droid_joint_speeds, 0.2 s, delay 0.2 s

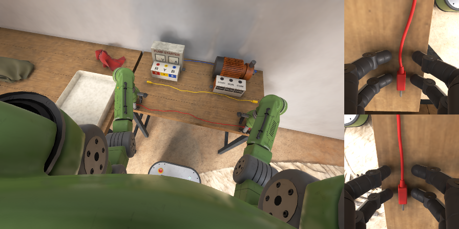R joints 19 -27 82 35 35 -108 16, 455 -324 15, 1 0 -100, 100 -1 1, 26, tips 18 -21 146, 18 21 146, -18 21 146, -18 -20 146. L joints 18 -15 53 62 43 -124 24, 462 321 14, 1 0 -100, -100 1 -1, 26, tips 18 21 146, 18 -21 146, -18 -21 146, -18 20 146. Torso joints 714. Base. Camera 98 14 760, 42 9 -90, 22 -98 0

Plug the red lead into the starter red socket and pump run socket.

[0.00, 0.01, 0.00, 0.00, 0.00, 0.00, 0.00, 0.88, 0.000, 0.008, 0.000, 0.000, -0.006, 0.000, 0.000, -0.008, 0.000, 0.000, 0.000, 0.000, 0.00, 0.00, 0.00, 0.00, 0.00, 0.00, 0.00, 0.95, 0.000, -0.005, 0.000, 0.000, 0.006, 0.000, 0.000, 0.008, 0.000, 0.000, 0.000, 0.000, -0.001, 0.000, 0.000, 0.00]
